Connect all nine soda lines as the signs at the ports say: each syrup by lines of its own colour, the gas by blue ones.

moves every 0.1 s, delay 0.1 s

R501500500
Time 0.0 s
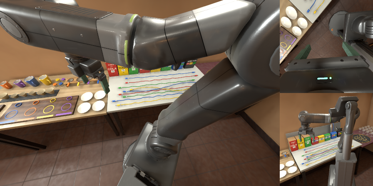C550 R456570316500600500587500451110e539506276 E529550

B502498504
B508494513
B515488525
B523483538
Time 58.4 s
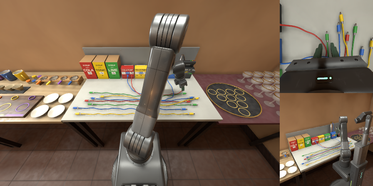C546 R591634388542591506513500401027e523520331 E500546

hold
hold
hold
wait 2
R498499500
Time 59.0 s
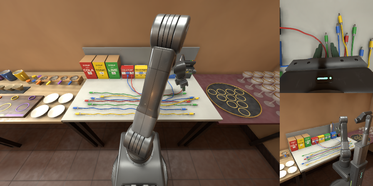C546 R592634388542591505512500401027e524521331 E500546

hold
hold
hold
R505511499
R510522500499500499500
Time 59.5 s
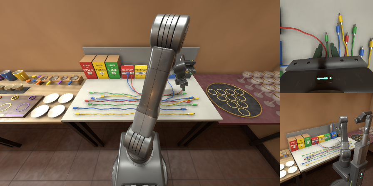C546 R592634389542591506512500401027e524521331 E500546

R512526501
R511524501
R509521500
R507516500
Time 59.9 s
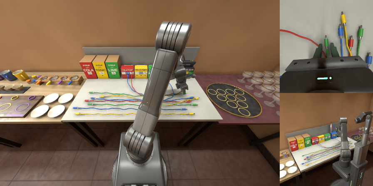C546 R597646389542590504512499401027e530526338 E500546

R503508500
hold
R500500499
hold
R500500499500501500473
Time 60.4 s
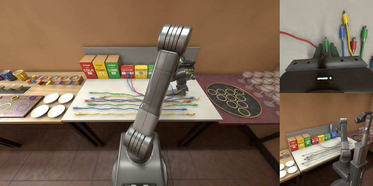C546 R598649389542590505512499401027e533528340 E500546

hold
R500500499500500500500
hold
hold
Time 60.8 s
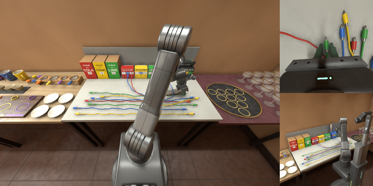C546 R598649389542591505512500401015e533528340 E500546

hold
R499498498500499500500
R498486498500495500500
R496473499500490500500
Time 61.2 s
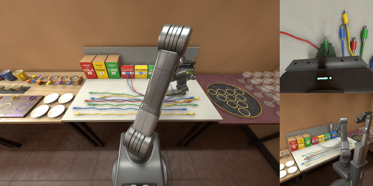C546 R598648389542591505513500401014e532528340 E500546

R497468502500485500500
R500470506500482500500
R507476511500482500500
R513482516500482499500
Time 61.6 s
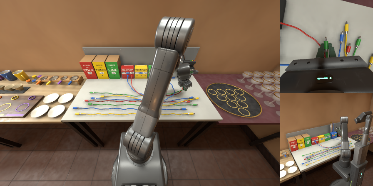C546 R598635391540591515536500407014e529522332 E500546

R516488520500481499500
R517492521500481500500
R518494521500482500500
R518495521500481500500
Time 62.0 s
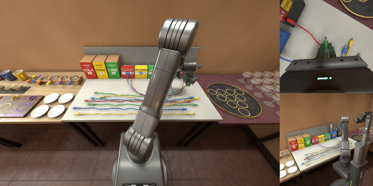C546 R606631400534591525560500420014e532523332 E500546

R518496521500481500500
R518498521500481500500
R518500521501481499500
R518501521501481499500
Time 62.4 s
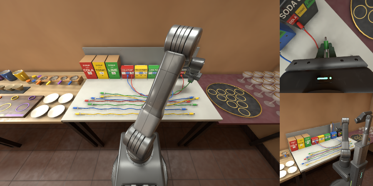C546 R614630410526591534580500440014e538528336 E500546

R517502521500482500500
R517503521500482500500
R517505520500481500500
R517505520500481500500
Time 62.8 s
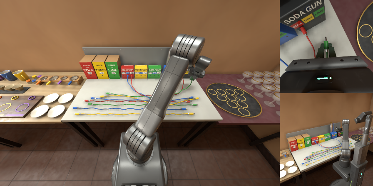C546 R622632419516591540593500464014e547536342 E500546

R515506520501482500500
R511507520501483499500
R506508517500486499500
R503508514500489500500
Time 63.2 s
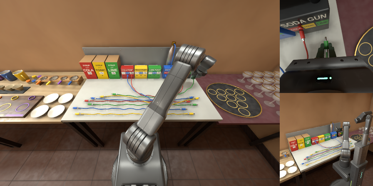C546 R628635428505590542599499490014e556547348 E500546

R500508513501493500500
R500508512501496500500
R499505508500498500500
hold
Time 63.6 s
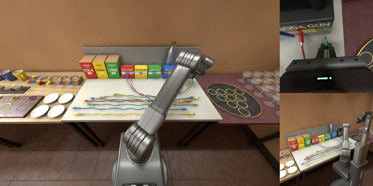C546 R628639434500590543600500500014e559555352 E500546

R499498500
hold
R499499499
hold
hold
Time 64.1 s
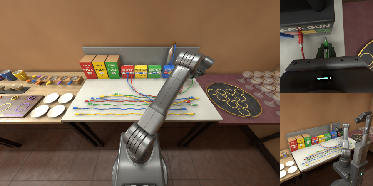C546 R628640434500590543600500500014e560556353 E500546

hold
hold
R499498499
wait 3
R499498503
R499497507
R499498509
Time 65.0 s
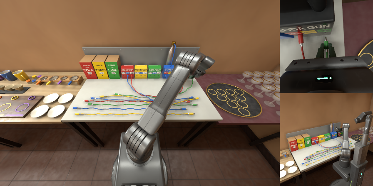C546 R628639435500590543600500500014e559556353 E500546

R499499510
R498500511
R499500511501499500500
R499500511502500500500
